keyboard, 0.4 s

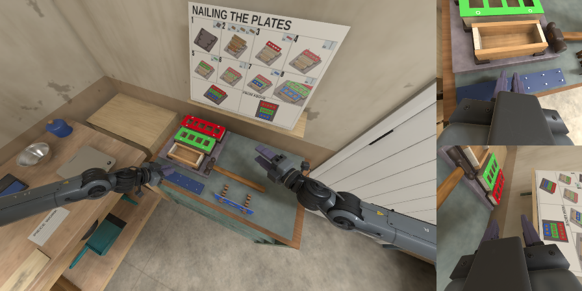R 156 498 273, -56 26 78, -15 -96 22, 50. L -225 654 278, 49 71 50, 72 0 -70, 14. Base. Head 8 58. Camera 729, 0 85 53, 100 0 0

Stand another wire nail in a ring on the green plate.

L> d1 f6
